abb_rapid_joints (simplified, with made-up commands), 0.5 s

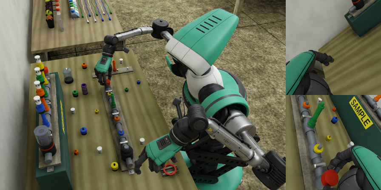R joints 143 88 -117 114 112 -61 -26, 499 -299 73, 0 4 -100, 66 75 3, 31, tips 15 19 124, 24 65 126, 6 66 126, -10 40 66, -21 39 59. L joints 51 97 10 111 98 -93 22, 444 400 272, 0 0 -100, -100 0 0, 96, tips 15 12 123, 24 -105 124, 6 -106 125, -10 -40 66, -21 -39 59. Torso joints 115. Base. Camera 612 865 1001, -19 -72 -67, -96 27 -1
T_ROB_R: MoveAbsJ [143.0,88.0,-117.3,114.0,111.5,-61.5,-25.6], v10, fine, tool0;
T_ROB_R: g_MoveTo 31.0;
T_ROB_R: Set_thumb [14.7,19.5,124.1];
T_ROB_R: Set_index [24.0,65.0,126.0];
T_ROB_R: Set_middle [6.3,65.9,126.1];
T_ROB_R: Set_ring [-9.6,39.9,66.0];
T_ROB_R: Set_little [-21.4,39.4,59.4];
T_ROB_L: MoveAbsJ [51.0,96.6,9.6,111.2,98.2,-92.9,22.2], v10, fine, tool0;
T_ROB_L: g_MoveTo 96.0;
T_ROB_L: Set_thumb [15.1,12.3,123.0];
T_ROB_L: Set_index [23.9,-105.4,124.4];
T_ROB_L: Set_middle [5.9,-106.2,125.3];
T_ROB_L: Set_ring [-9.9,-39.9,66.3];
T_ROB_L: Set_little [-21.3,-38.7,59.4];
Set_torso [115.2];
Set_base [0.0,0.0,0.0];

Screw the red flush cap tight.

T_ROB_R: MoveAbsJ [140.3,91.8,-112.6,130.2,74.0,-64.7,36.8], v150, fine, tool0;
T_ROB_R: g_MoveTo 10.7;
T_ROB_R: Set_thumb [17.2,49.1,116.0];
T_ROB_R: Set_index [22.1,50.6,120.5];
T_ROB_R: Set_middle [5.5,51.0,119.6];
T_ROB_R: Set_ring [-9.6,40.2,60.9];
T_ROB_R: Set_little [-20.4,39.4,56.1];
T_ROB_L: MoveAbsJ [50.6,97.0,9.8,111.3,98.5,-92.7,22.3], v10, fine, tool0;
T_ROB_L: Set_thumb [15.0,12.0,123.1];
T_ROB_L: Set_index [23.1,-105.7,124.2];
T_ROB_L: Set_middle [6.0,-106.2,125.3];
T_ROB_L: Set_ring [-10.0,-40.0,66.2];
T_ROB_L: Set_little [-21.0,-38.7,59.3];
